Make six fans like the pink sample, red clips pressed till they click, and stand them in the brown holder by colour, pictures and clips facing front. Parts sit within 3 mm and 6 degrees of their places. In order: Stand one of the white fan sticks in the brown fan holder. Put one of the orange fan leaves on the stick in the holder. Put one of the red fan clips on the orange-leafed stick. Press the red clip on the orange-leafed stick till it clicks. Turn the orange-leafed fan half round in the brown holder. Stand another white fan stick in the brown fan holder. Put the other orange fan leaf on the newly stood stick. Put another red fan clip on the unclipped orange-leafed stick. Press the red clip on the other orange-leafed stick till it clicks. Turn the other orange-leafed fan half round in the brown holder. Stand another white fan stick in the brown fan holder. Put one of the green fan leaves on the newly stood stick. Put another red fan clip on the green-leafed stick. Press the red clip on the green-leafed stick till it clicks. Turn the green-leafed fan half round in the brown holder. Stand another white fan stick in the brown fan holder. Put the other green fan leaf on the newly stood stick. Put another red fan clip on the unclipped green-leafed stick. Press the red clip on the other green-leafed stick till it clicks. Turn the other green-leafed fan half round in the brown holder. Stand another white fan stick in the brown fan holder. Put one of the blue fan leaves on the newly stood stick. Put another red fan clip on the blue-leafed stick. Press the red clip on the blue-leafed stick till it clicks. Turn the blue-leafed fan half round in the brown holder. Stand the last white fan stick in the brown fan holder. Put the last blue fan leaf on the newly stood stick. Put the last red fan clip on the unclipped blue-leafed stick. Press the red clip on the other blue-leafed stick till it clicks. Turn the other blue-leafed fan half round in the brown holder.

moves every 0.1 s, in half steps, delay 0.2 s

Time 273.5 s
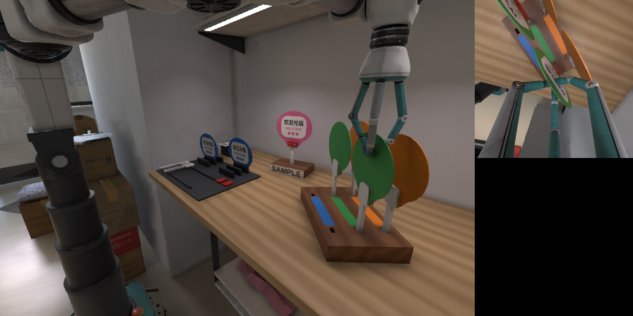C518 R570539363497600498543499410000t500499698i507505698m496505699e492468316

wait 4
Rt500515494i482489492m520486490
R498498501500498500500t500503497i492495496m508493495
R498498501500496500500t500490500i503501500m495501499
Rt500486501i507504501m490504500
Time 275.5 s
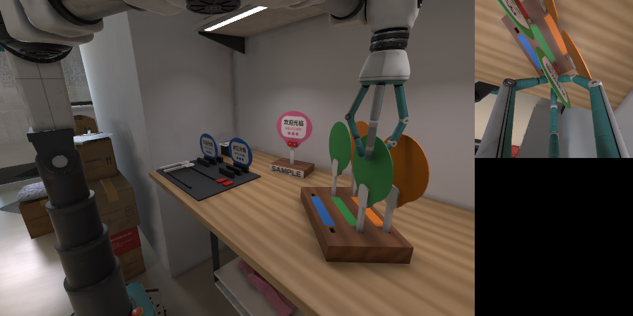C518 R570540363497600498545499411021t500483699i515508700m485508699e492469316

R487412511500492500500t500497500i503502500m497502500
R474426523500480500500
R453452541503462501500m498501500
R432476561503444501500
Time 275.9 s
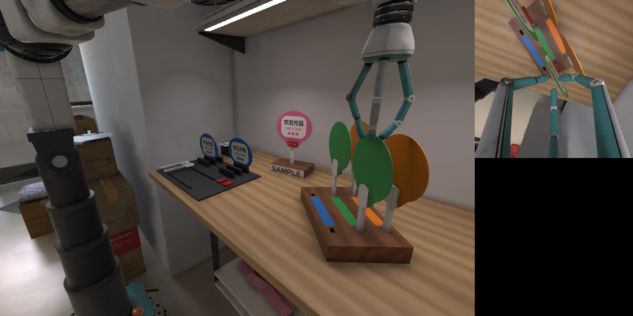C518 R570528363498600498546500411030t500479699i518510700m482511699e492466316

R415502575505430503500e491498486
R404520587505420503500
R399530590505416503500
R398536593505414503500
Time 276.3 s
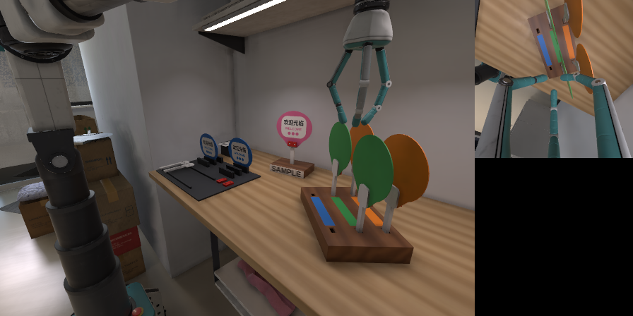C518 R561523371498600499567501425033t500477699i520512700m480512699e492465315

R398540593505414503500
R398540593506414504500
R396538594506414504500
R396536594506414504500
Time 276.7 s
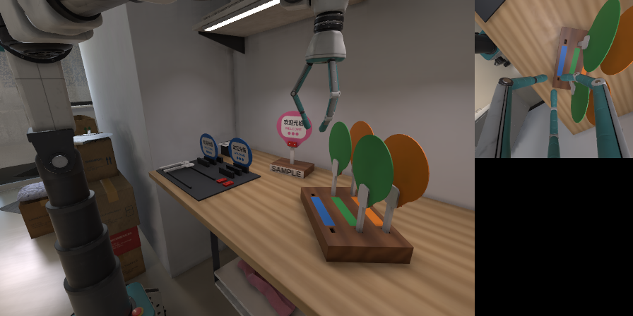C518 R546528386497600500593503463033t500477699i520512700m480512699e491466314

R398536593507412502500e516506528
R399536595507412502500e518504534
R398536593507412502500
R398536593505414503500
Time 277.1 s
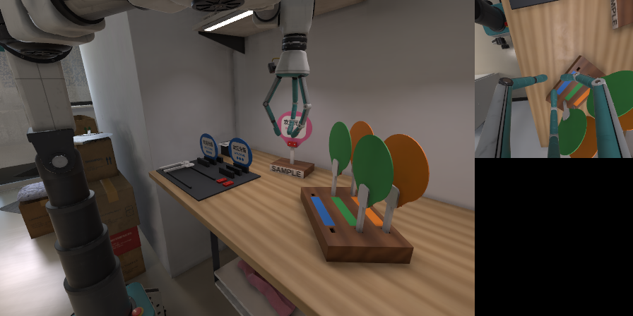C518 R531535400495600501599505510033t500477699i520512700m480512699e493468318

R398536593505414503500
R398536593506414504500
R396536594506414504500e524516572
R396536594508414504500e523512575
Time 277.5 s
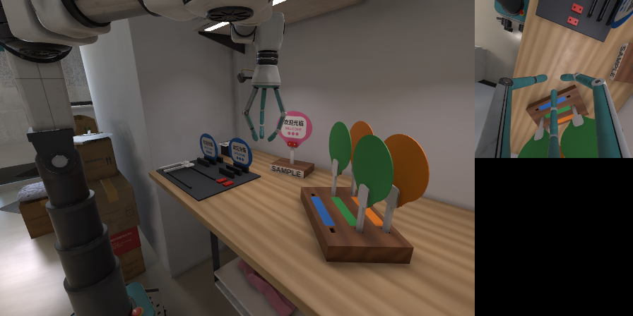C518 R515541415494600501584505554033t500477699i520512700m480512699e497469326

R397538595507414502500
R398538593507412502500
R399538595505412503500
R398538593505412503500
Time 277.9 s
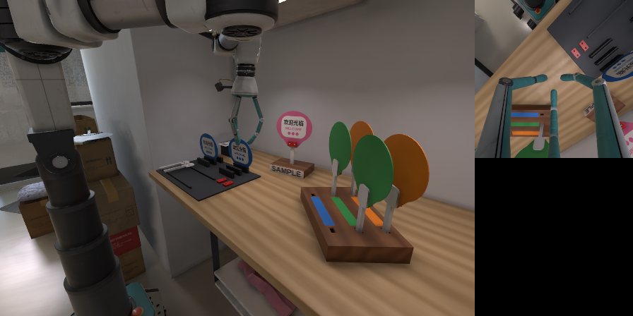C518 R499547430492600500550504587033t500477699i520512700m480512699e501471338

R398540593505414503500
R398540593507414502500
R398542593507414502500e496526613
R396542594507414502500e490524615
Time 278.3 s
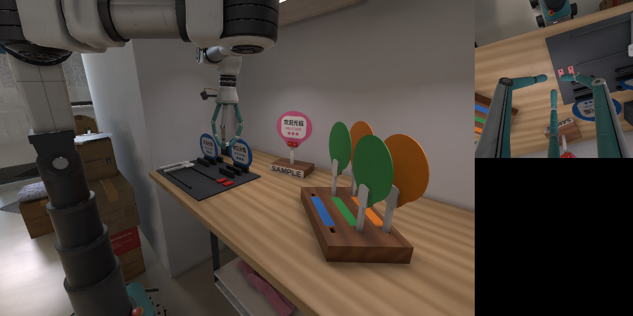C518 R484553444491600498504502600033t500477699i520512700m480512699e503475355

R397540595507414502500
R396542594507414502500
R399540595507414502500
R398540593507414502500
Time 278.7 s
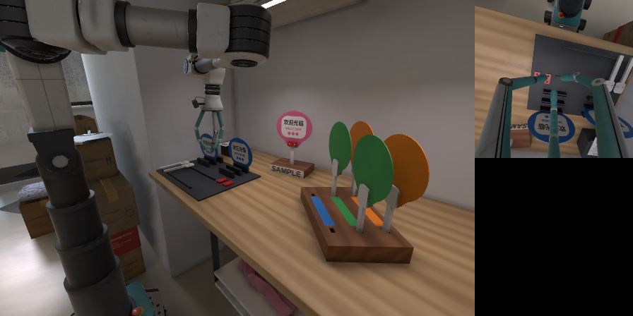C518 R468560459490599497458499591033t500477699i520512700m480512699e502479374

R398538593507412502500
R396536594507412502500e449522618
R396538594507412502500e440520619
R398538593507414502500e435518614
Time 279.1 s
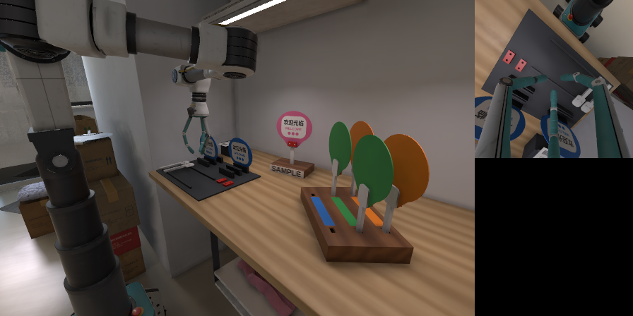C518 R453567474491599496421495562033t500477699i520512700m480512699e497484394

R401544590506418500500e428524608
R406546584506422500500e427524598
R420552571506432500500e432526582
R434554556504446501500
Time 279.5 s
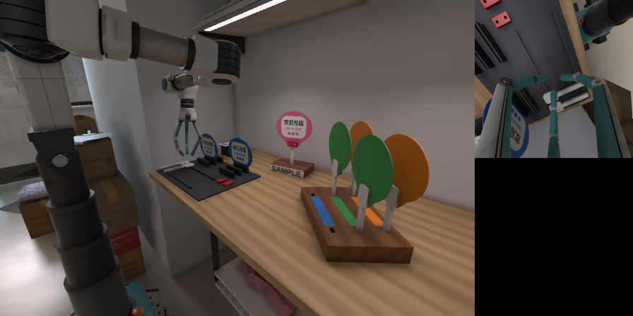C518 R437573489492599494402493519033t500477699i520512700m480512699e487487413

R458550537504464501500
R473544521503480501500
R489528510
hold
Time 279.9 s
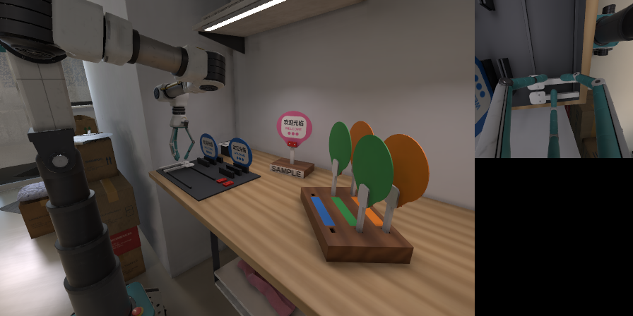C518 R426582498493600494401492486033t500477699i520512700m480512699e476491425

hold
hold
hold
hold
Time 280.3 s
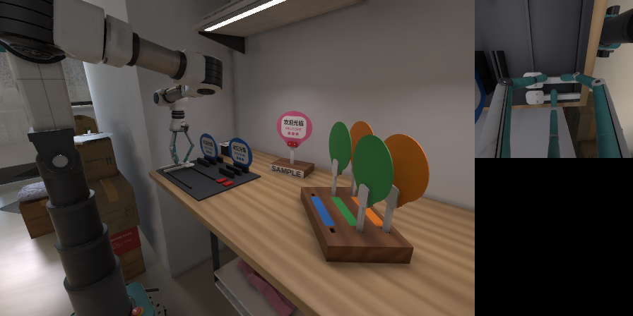C518 R425586500493600494402492482033t500477699i520512700m480512699e475493426

hold
hold
hold
R498500501
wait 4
R498512501
R498524501501498497500
R496534501
R496534501
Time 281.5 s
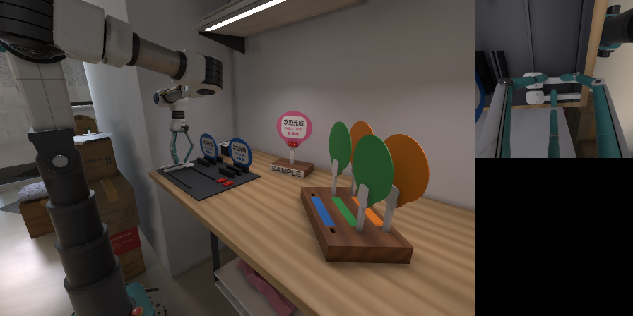C518 R425586500493600494402492483033t500477699i520512700m480512699e475494426

R496530501500500500500
R496524501
R498516501
hold
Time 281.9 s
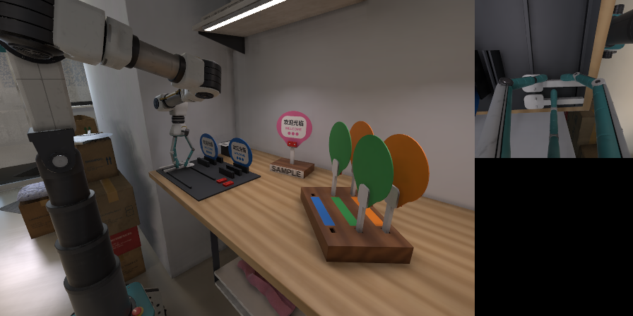C518 R425591500494600495402493482033t500477699i520512700m480512699e473496426

hold
hold
Rt500502500i497498500m502499500
Rt500505500i495497500m504498500
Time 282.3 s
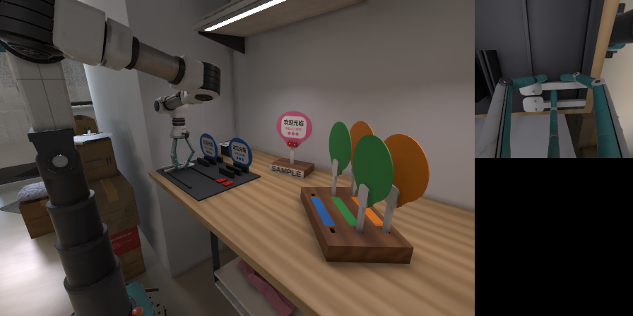C518 R425594500494600495402493482033t500477699i520512700m480512699e473498426

hold
Rt500501500m501499500
Rt500505499i493496498m507496498
Rt500509497i488493496m512493496
R497494499t500510497i488493496m513493496
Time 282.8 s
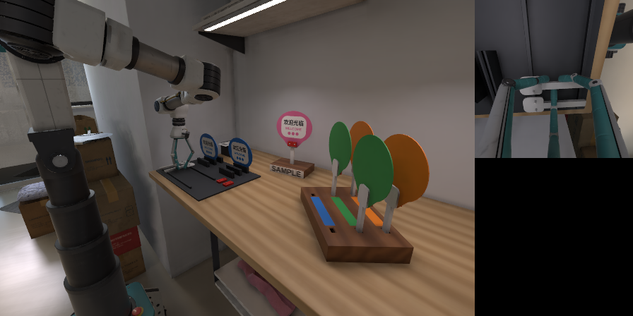C518 R425594500494600495402493482024t500482699i516509700m483510699e473498426

R497480499i490496497
R497462499t500502500i496503499m509494497
R496452501t500499501i499507501m506494498
R496454501t500498501i500507501m505494498
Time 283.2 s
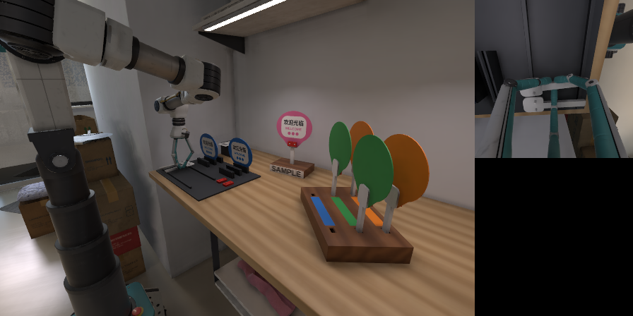C518 R425593500494600495402493482013t500488697i509501697m485510699e473497426

R496466501t500498501i501506502m504495499
Rt500498501i501505501m504497499
Ri501502500m504499499
Rt500499500
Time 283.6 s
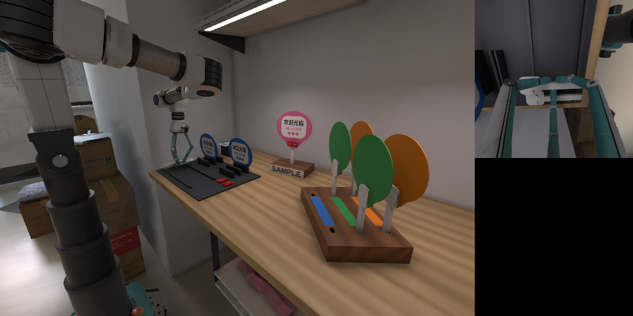C518 R425586500494600495402493482017t500486699i511505698m483508700e474494426

R498498501
Rt500499500i500501500m503499499
R499488498m502499499
R503470495501500497500
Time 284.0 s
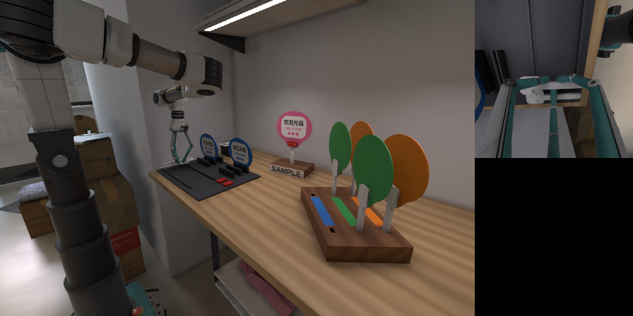C518 R425586500494600495402493482019t500484699i513506699m484509700e475494426

R520454483503502491500
R547448463506506481500e540454470
R577452439510512472500
R603462417513516462500i499501500m503498499
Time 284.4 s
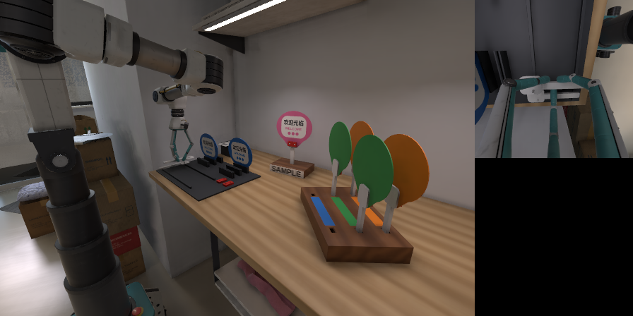C518 R426582499495600495402494482020t500484699i513506699m484509699e476492425

R620472403513518458500
R628476396514520453500t500501499
R630478396516520453500t500501500
R630478396515520451500i498500500
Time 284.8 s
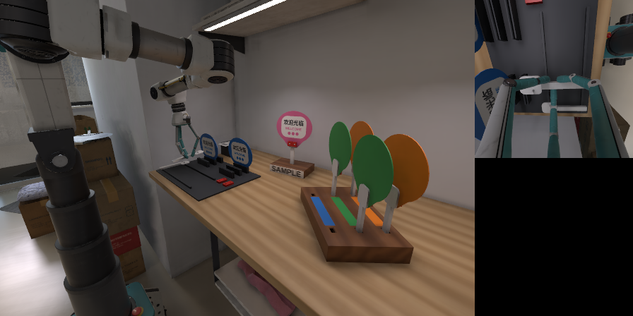C518 R442576489512599501401512489020t500484699i513506699m484509699e486485415

R632478397517520450500t500504499i494498498m507495498e546474411
R632478397515520451500t500503499i495498499m506495498
R632480397515520451500t500502499i497499499m506497498
R632480397515520449500t500501500i499500500m505498499
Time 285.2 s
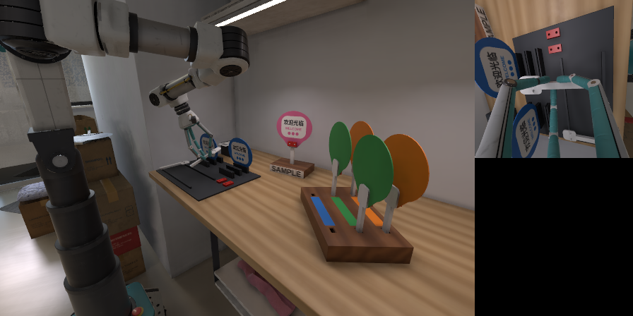C518 R465573473538592507407538502019t500485699i512506699m484509699e494481401

R632484397516520448500t500500501i499501500
R632484397516520448500i499502500m503498499
R633486399517520450500i499502500e518506410
R635486398517520450500t500500499i500502500e514518403
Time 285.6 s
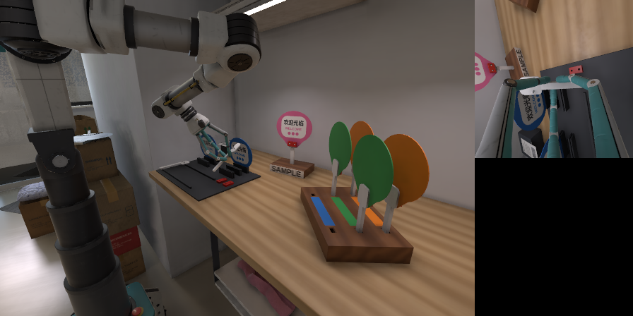C518 R488569457562578509421560516018t500485699i512505699m484509700e500479387

R635488400517520450500m503499499e506548386
R635488398515520451500e496578367
R637488398515520449500e484596356
R639486397516520448500i499500500e475586363
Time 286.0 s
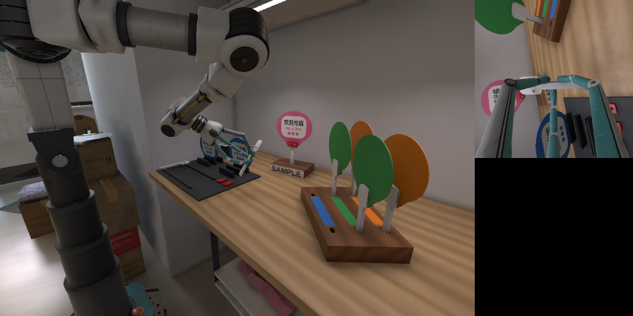C518 R511566441581559508442576530019t500485699i513506699m484509700e502482372

R639486397516518448500t500501500i497499499m503497499e470572377
R635486400515518449500i496499499m504496499
R623492408514516453500
R607502422512514460500i499501500m504497499e483526455
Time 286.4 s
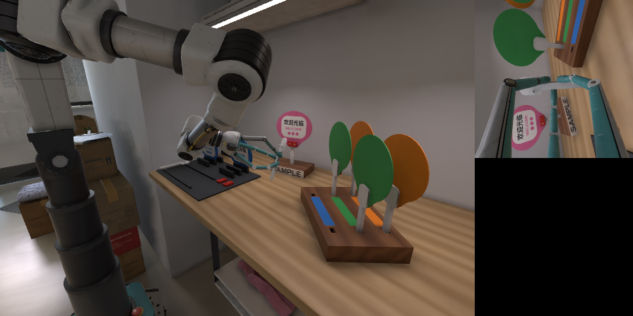C518 R534563425594535502467585542019t500485699i513506699m484509700e499496351

R582512443511510469500m504499499e484530470
R553524461506506479500t500501500e485534486
R527524479504504488500t500499500i500501500m503499499
R509516491t500499500
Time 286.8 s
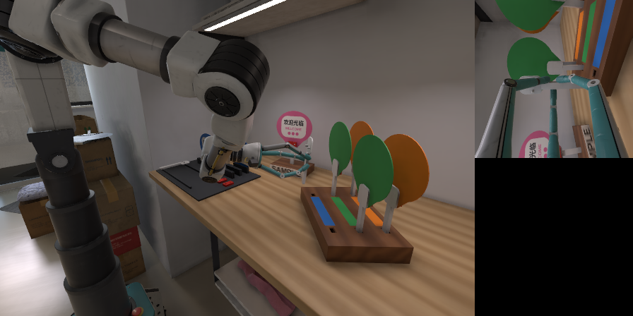C518 R553561411599513496491586550019t500485699i512506699m484509700e496501342

hold
Ri499501500m502498499
Rt500501500i498501500
Ri498500500m503497499
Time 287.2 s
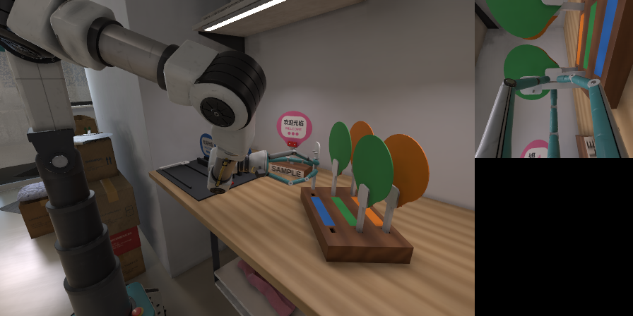C518 R556564408600508494496586551020t500484699i513506699m484509700e495504342

Rt500502500i497500500
Rt500501500i498500500m504498499
Ri499501500
hold
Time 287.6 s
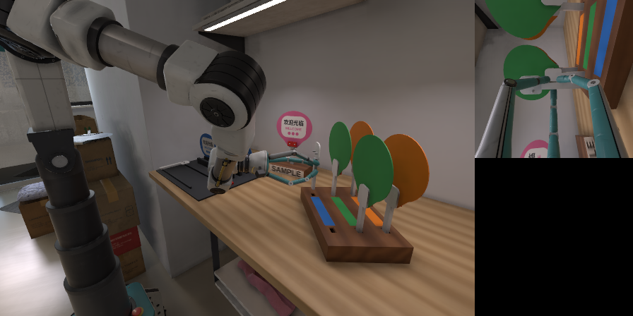C518 R556564408600508494496586551019t500484699i512506699m484509700e495504342

Ri500501500m503498499
Rt500499500
hold
Rm502499500
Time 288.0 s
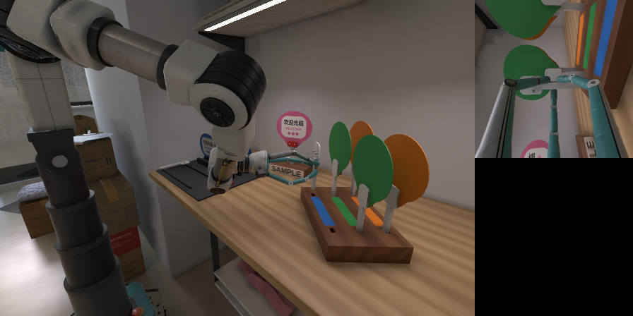C518 R556564408600508494496586551020t500485699i513506699m484509700e495504342

hold
hold
R497508499
R497518497m502498499
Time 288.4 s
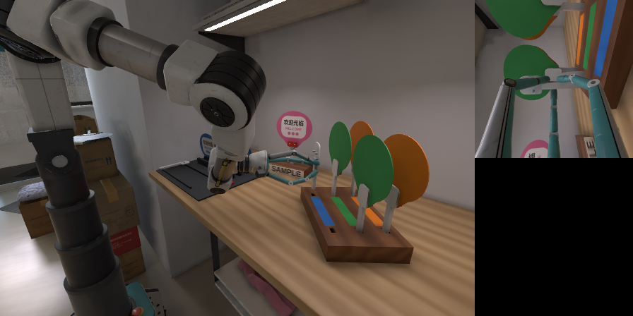C518 R557564408600508494496586551021t500484699i513506699m484509700e495504342

R497526497498502501500
R497524499
R496522501
R496518501500500500500
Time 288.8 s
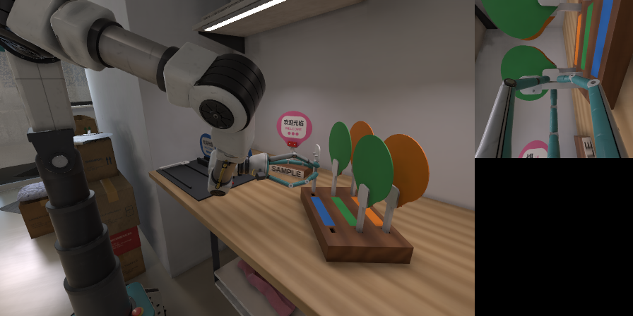C518 R557567408600508494496586551020t500483699i513506699m484509700e495505342

hold
hold
hold
hold
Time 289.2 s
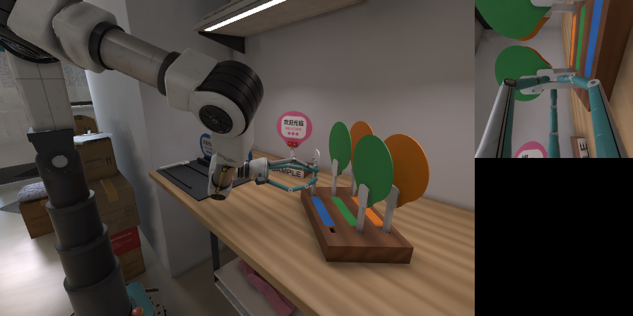C518 R556570408599508494496586551020t500483699i513506699m484509700e494507344

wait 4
R497496499
hold
hold
R496510499501500502500
R498522501500500506500
R498528501501500516500
R500524500502500525500
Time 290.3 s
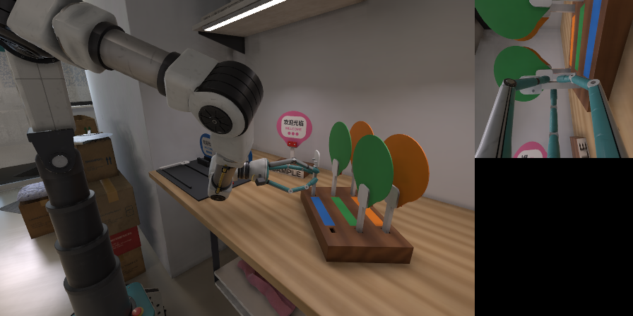C518 R556571408599509494496586551020t500483699i513506699m484509700e494507343

R502518499501500529500
R500512500501500527500
R500506500502500518500
R498502501501500510500m503499499
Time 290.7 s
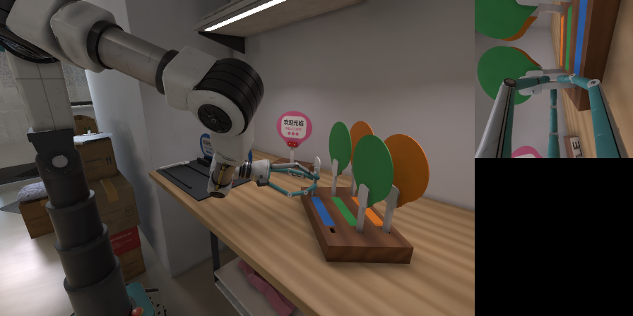C518 R557576407598521494485584551021t500483699i513506699m484509700e494506342

R498502501i501501500m502500499
R496504501t500498500i503503500m500500499
Rt500494500i506504500m497502500
Ri505504500m497502500
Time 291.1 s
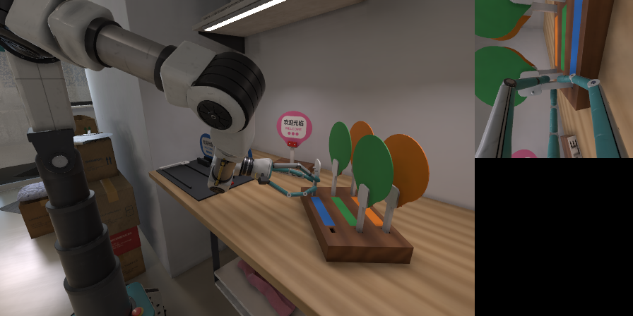C518 R557578408596527494480583552021t500483699i514507699m484509700e494505340

hold
hold
hold
R479492501t500498500i502501500m498501500e502494499
R459484503t500502500i498499500m502499500
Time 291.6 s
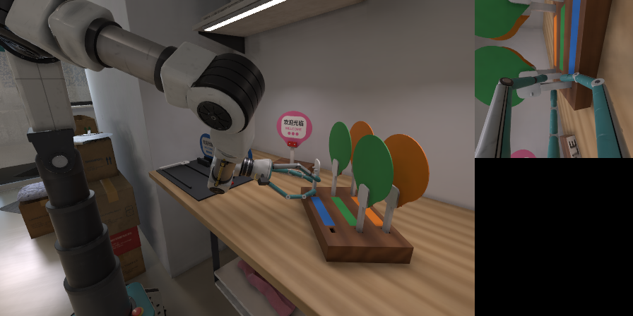C518 R557579408596527494480583552032t500477699i519511699m481511699e494505340

R430472511501500502500t500505500i496498500m504498500
R408462520502502506500t500505500
R402454547508510516500t500504500i496498500m504498500
R404446578516518528500t500503499i496497499m505497499e510502549
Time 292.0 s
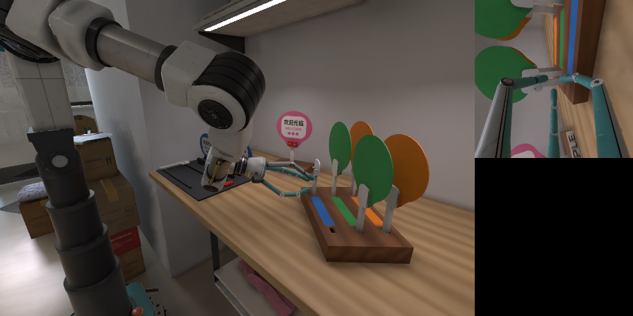C518 R551576408596528494479583552027t500480699i517510699m483510699e494504340

R415440611522524541500t500501500i499499500m502499500
R423438631525530551500t500503499i497498499m504498499
R427438640527532556500t500506498i492496497m507496497
R427436642530532558500t500500501i501500501m499501501e507496609
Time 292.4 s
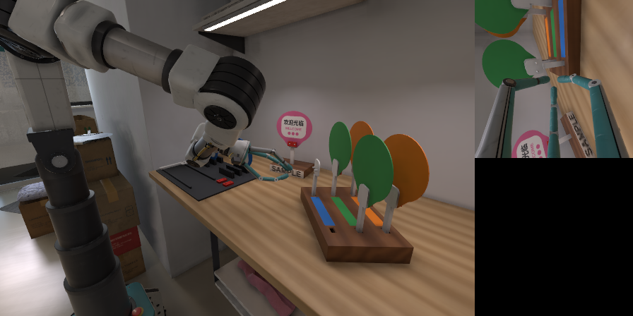C518 R536570420590543489472574561019t500483699i514508699m487508699e495505346

R427438642530532559500m496502501e504490613
R429436642530532559500i505503502e508460613
R430440644531532561500t500499500e513426614
R432440643531532561500e516392606
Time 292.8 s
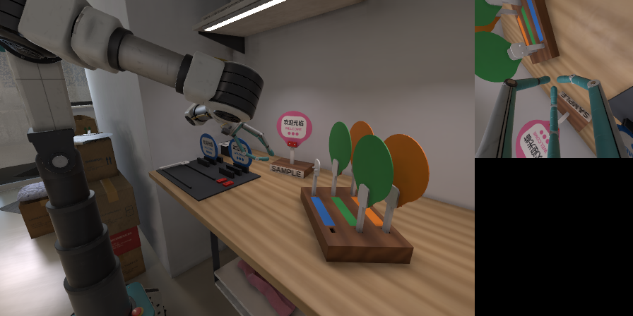C518 R524562442569570484465553577018t500484700i513507700m487508699e497505364

R433442640531534561500e509398596
R434442638531532561500e497426587
R436446631530532558500e487458576
R439452621528528554500e482482567
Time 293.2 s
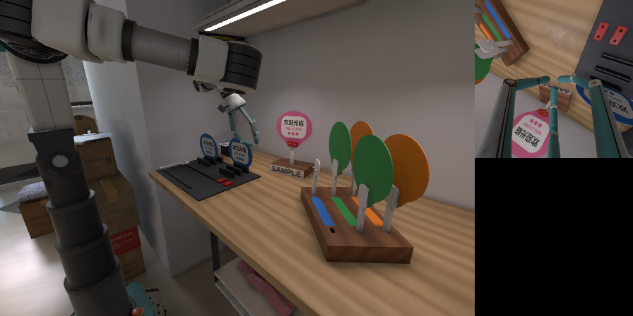C518 R512555465540590487467528590020t500484699i514508699m486508699e498492382

R448462604526524546500
R457476586521520537500
R471496558515514527500
R480512536509510516500
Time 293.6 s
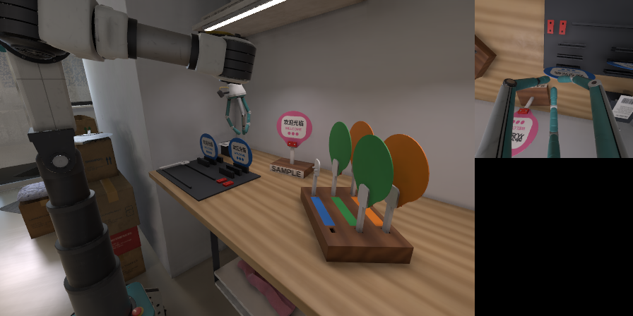C518 R502549484512599497476506597020t500484699i514508699m486508699e496487394

R489514518
R494510506503502503500
hold
hold
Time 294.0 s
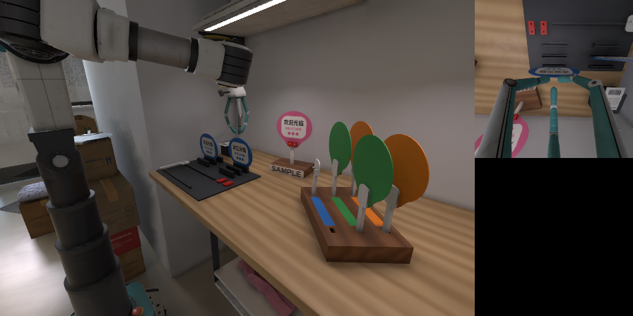C518 R498550491502600501482499598020t500484699i514508699m486508699e494489398

hold
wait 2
R492508496501500497500
R491518492
R491528492503500497500
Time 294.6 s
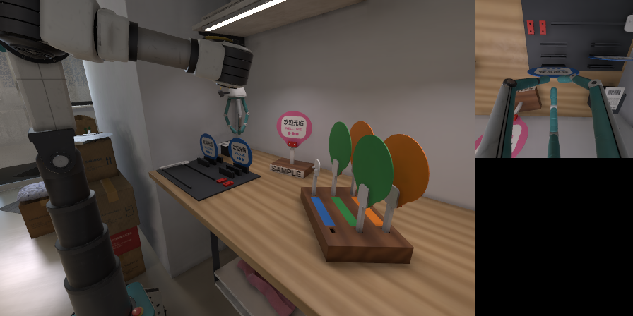C518 R498550491502600502481498598020t500484699i514508699m486508699e494489398

R494532494
R495532497
R496532499
R498530501
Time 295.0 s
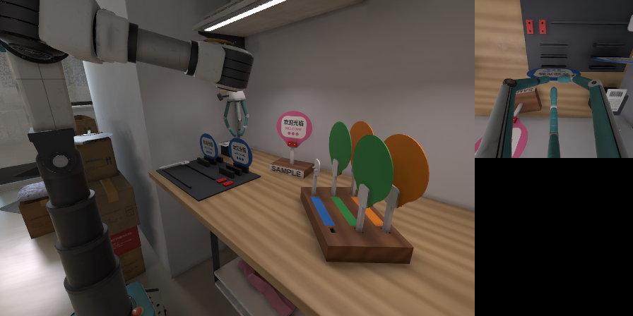C518 R498554490503600503481497598020t500484699i514508699m486508699e494491396

R496526501
R496518501
hold
hold
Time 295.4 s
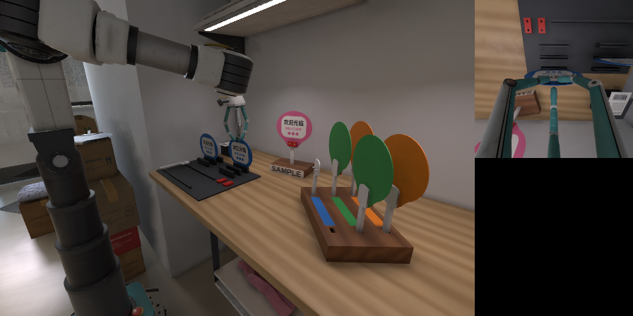C518 R497559490503600503481497598020t500484699i514508699m486508699e494494396

hold
Rt500505500i496498500m504498500
hold
Rt500505500i496498500
